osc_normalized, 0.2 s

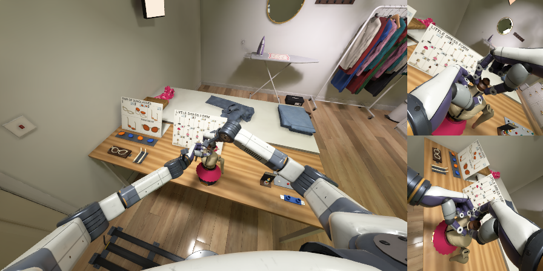R 582 -107 328, 0 0 -100, 90 44 0, 19, tips 14 30 124, 24 62 125, 6 67 126, -10 42 56, -22 41 51. L 582 -102 302, 8 -94 -34, -100 -8 0, 18, tips 15 -25 124, 15 -71 125, 6 -45 63, -10 -43 56, -22 -42 51. Base. Head -8 46. Camera 129 -11 894, 69 -10 -72, -14 -99 0

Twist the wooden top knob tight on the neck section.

[-0.001, 0.003, 0.000, -0.002, 0.000, -0.593, 0.91, 0.000, 0.000, 0.000, 0.000, 0.000, 0.000, 0.000, 0.000, 0.000, 0.000, 0.000, 0.000, 0.000, 0.000, 0.000, 0.000, 0.000, 0.000, 0.000, 0.000, 0.000, 0.93, 0.000, 0.000, 0.000, 0.000, 0.000, 0.000, 0.000, 0.000, 0.000, 0.000, 0.000, 0.000, 0.000, 0.000, 0.000, 0.000, 0.000, 0.000, 0.000, 0.000]
